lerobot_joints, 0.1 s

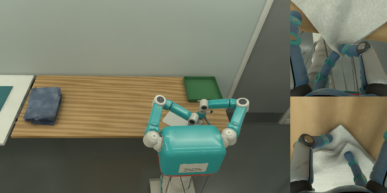R joints 91 59 -88 118 -90 75 117, 406 -194 19, 3 -3 -100, -77 63 -4, 33, tips 0 -22 123, 96 0 108, 0 24 123, -96 0 108. L joints 105 12 -84 110 -86 76 80, 247 -64 31, 0 0 -100, 78 -63 0, 0, tips 0 8 119, 76 0 122, 0 -5 118, -75 0 122. Torso joints 354. Base. Camera -883 439 1643, 70 -8 -71, -7 -100 4
{"right_j1.pos": 90.7, "right_j2.pos": 58.8, "right_j3.pos": -88.3, "right_j4.pos": 118.4, "right_j5.pos": -90.1, "right_j6.pos": 75.2, "right_j7.pos": 117.2, "right_grip.pos": 26, "right_thumb_x.pos": 0.0, "right_thumb_y.pos": -22.4, "right_thumb_z.pos": 122.9, "right_index_x.pos": 96.5, "right_index_y.pos": 0.0, "right_index_z.pos": 108.3, "right_middle_x.pos": 0.0, "right_middle_y.pos": 23.7, "right_middle_z.pos": 123.5, "right_ring_x.pos": -96.1, "right_ring_y.pos": 0.0, "right_ring_z.pos": 108.4, "left_j1.pos": 104.9, "left_j2.pos": 11.7, "left_j3.pos": -84.0, "left_j4.pos": 110.4, "left_j5.pos": -85.9, "left_j6.pos": 75.5, "left_j7.pos": 79.6, "left_grip.pos": 0, "left_thumb_x.pos": 0.0, "left_thumb_y.pos": 8.0, "left_thumb_z.pos": 119.2, "left_index_x.pos": 75.7, "left_index_y.pos": 0.0, "left_index_z.pos": 121.5, "left_middle_x.pos": 0.0, "left_middle_y.pos": -5.1, "left_middle_z.pos": 118.3, "left_ring_x.pos": -75.3, "left_ring_y.pos": 0.0, "left_ring_z.pos": 121.7, "t1.pos": 353.8, "forward.pos": 0.0, "left.pos": 0.0, "turn_left.pos": 0.0}

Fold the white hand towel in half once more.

{"right_j1.pos": 90.3, "right_j2.pos": 59.6, "right_j3.pos": -88.4, "right_j4.pos": 117.8, "right_j5.pos": -90.2, "right_j6.pos": 75.1, "right_j7.pos": 115.8, "right_grip.pos": 26, "right_thumb_x.pos": 0.0, "right_thumb_y.pos": -22.3, "right_thumb_z.pos": 122.7, "right_index_x.pos": 96.9, "right_index_y.pos": 0.0, "right_index_z.pos": 108.5, "right_middle_x.pos": 0.0, "right_middle_y.pos": 22.8, "right_middle_z.pos": 122.9, "right_ring_x.pos": -96.2, "right_ring_y.pos": 0.0, "right_ring_z.pos": 108.3, "left_j1.pos": 104.9, "left_j2.pos": 11.7, "left_j3.pos": -84.0, "left_j4.pos": 110.3, "left_j5.pos": -85.9, "left_j6.pos": 75.5, "left_j7.pos": 79.5, "left_grip.pos": 0, "left_thumb_x.pos": 0.0, "left_thumb_y.pos": -13.8, "left_thumb_z.pos": 101.6, "left_index_x.pos": 75.8, "left_index_y.pos": 0.0, "left_index_z.pos": 121.5, "left_middle_x.pos": 0.0, "left_middle_y.pos": 25.3, "left_middle_z.pos": 88.3, "left_ring_x.pos": -75.4, "left_ring_y.pos": 0.0, "left_ring_z.pos": 121.6, "t1.pos": 353.7, "forward.pos": -0.1, "left.pos": 0.0, "turn_left.pos": 0.0}
